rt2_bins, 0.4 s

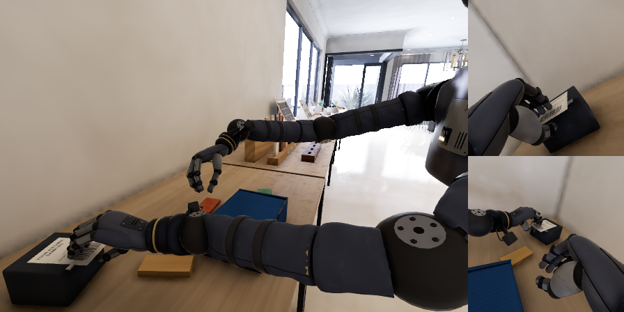R 693 96 980, -12 52 -84, 74 61 27, 12, tips 15 33 124, 21 60 126, 4 60 126, -12 61 122, -28 63 109. L 828 338 929, 71 17 -68, -66 -16 -73, 22, tips 15 -28 124, 21 -66 125, 4 -66 125, -12 -66 122, -28 -67 109. Base. Camera 456 640 1228, 27 -93 -26, -96 -28 0

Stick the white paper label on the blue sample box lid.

0 128 128 128 128 128 128 224 128 128 128 128 128 128 128 128 128 128 128 128 128 128 128 128 129 128 128 128 128 209 128 124 128 128 131 128 128 132 128 128 132 128 128 132 128 128 128 128
